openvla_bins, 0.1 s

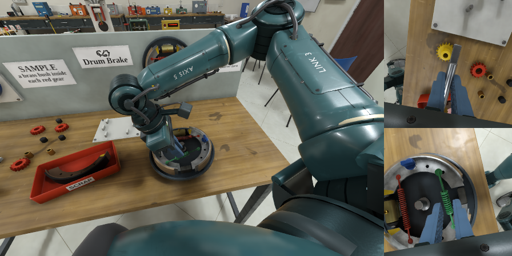R -39 63 418, 39 60 70, 19 69 -70, 17. L -590 84 325, 0 74 68, -20 -66 72, 10. Base. Head -29 43. Camera 436, 0 -73 -68

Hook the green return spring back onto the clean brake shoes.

130 131 133 128 127 128 39 128 128 128 128 128 128 0 128 128 128 128 128
